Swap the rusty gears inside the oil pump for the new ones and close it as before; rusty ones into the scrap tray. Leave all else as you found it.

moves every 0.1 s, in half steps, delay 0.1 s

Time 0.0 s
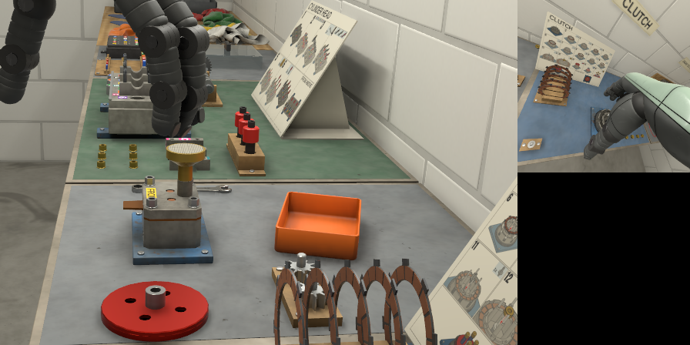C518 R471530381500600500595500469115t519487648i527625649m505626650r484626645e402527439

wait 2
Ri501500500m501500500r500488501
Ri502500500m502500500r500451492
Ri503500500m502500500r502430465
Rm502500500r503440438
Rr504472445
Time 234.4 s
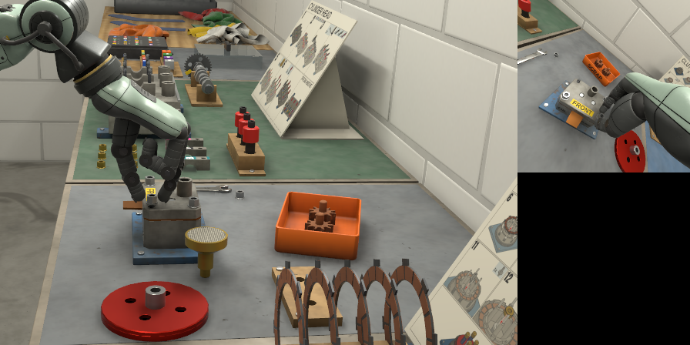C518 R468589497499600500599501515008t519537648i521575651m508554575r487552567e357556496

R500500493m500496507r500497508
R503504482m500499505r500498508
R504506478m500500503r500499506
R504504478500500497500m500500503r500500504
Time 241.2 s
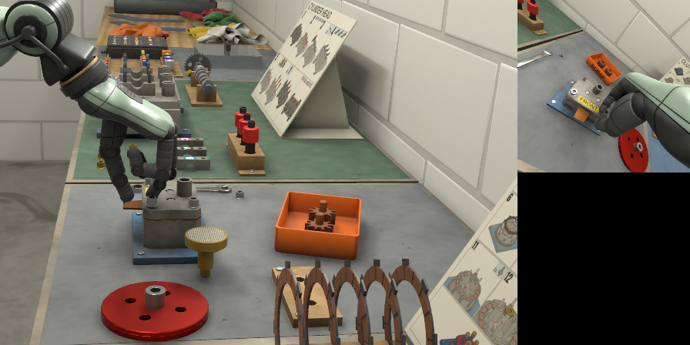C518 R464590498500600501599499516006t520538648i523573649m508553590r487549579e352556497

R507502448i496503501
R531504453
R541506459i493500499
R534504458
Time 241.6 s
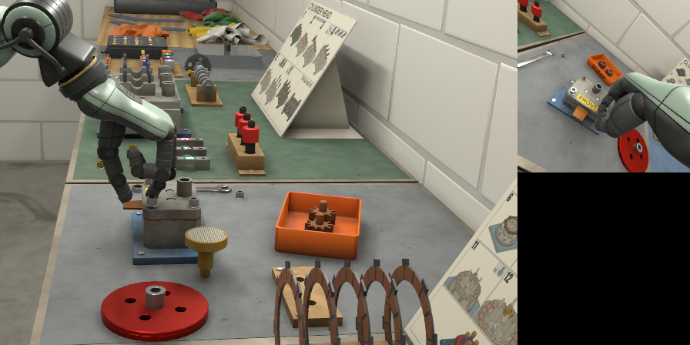C518 R466589495501600500598499518009t520538648i523579651m508553590r487549579e357556497

R510502487i499498499
R497498508i500499500
R495496514i500499500
R500498507
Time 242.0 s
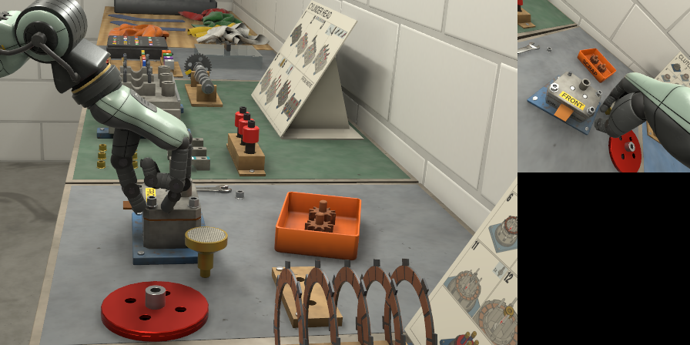C518 R468590491500600500599500515007t520538648i521576650m508553590r487549579e358556496

hold
hold
hold
R513500502
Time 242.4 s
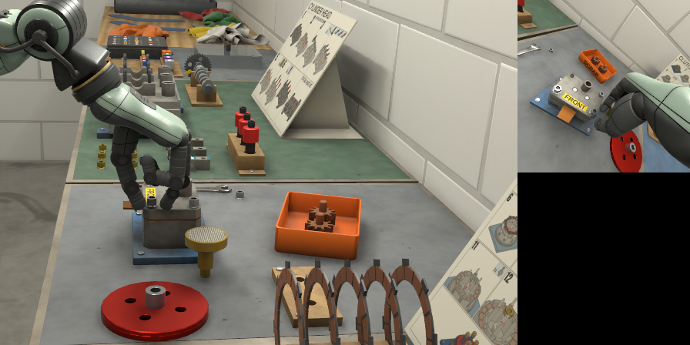C518 R469590491500600500599500515007t520538648i521575650m508553590r487549579e358556496

R528500506
R518500513
R499500522
R493500530
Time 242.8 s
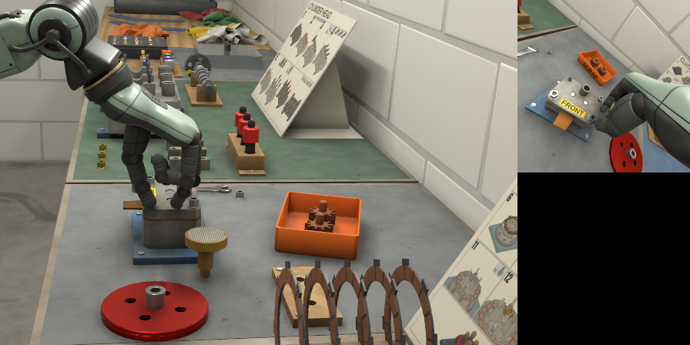C518 R472590494500600500599500515007t518538648i521575650m508553590r487549579e360556496

R496500535
R503500540t507502501
R504500538t511506500
R474500518t511511499
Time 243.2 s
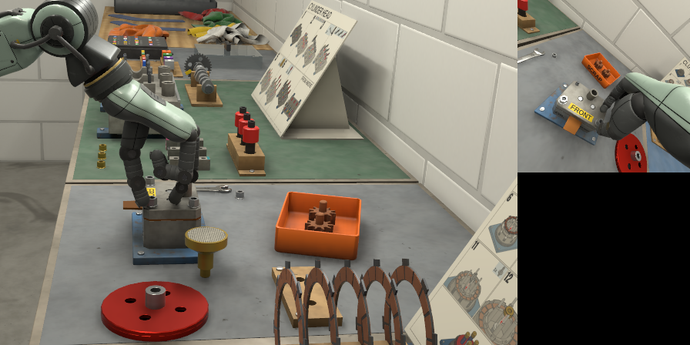C518 R471590500500600500599500515015t516529650i521575650m508553590r487549579e360556496

R441500495t504507499
R454500481t499501500
R489500472t497499500
R506500469
